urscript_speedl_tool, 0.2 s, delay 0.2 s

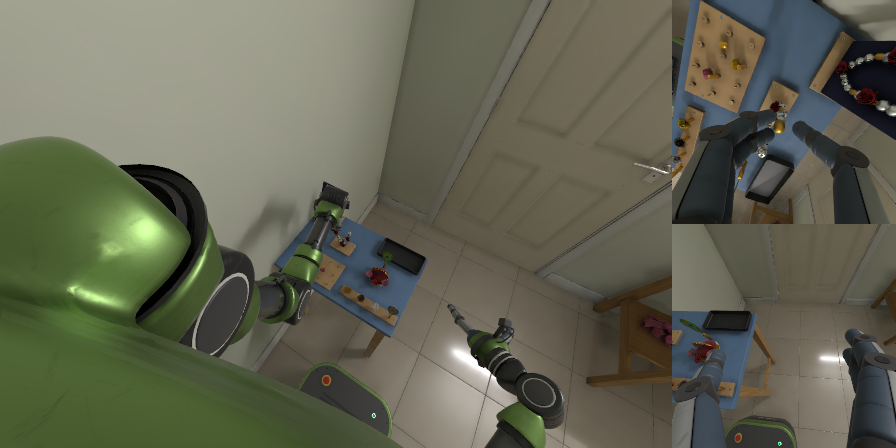R 392 749 191, 31 64 70, 91 0 -41, 126, tips 0 -75 146, 12 74 147, -12 74 147. L 6 866 597, -1 100 -1, 18 1 98, 19, tips 0 18 146, 12 -18 147, -12 -17 147. Base. Head 32 56. Camera 1024, 0 83 56, 100 0 0

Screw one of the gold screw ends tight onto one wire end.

speedl(in_tool([0.000, 0.000, 0.000, 0.00, 0.00, 0.00]), a=5) # right
rq_move(0) # right
set_thumb([0.000, 0.000, 0.000]) # right
set_index([0.000, 0.000, 0.000]) # right
set_middle([0.000, 0.000, 0.000]) # right
speedl(in_tool([0.002, 0.002, 0.005, 0.23, -0.05, -0.87]), a=5) # left
rq_move(219) # left
set_thumb([0.000, 0.000, 0.000]) # left
set_index([0.000, 0.000, 0.000]) # left
set_middle([0.000, 0.000, 0.000]) # left
set_base([0.000, 0.000, 0.00])
set_head([0.00, 0.00])
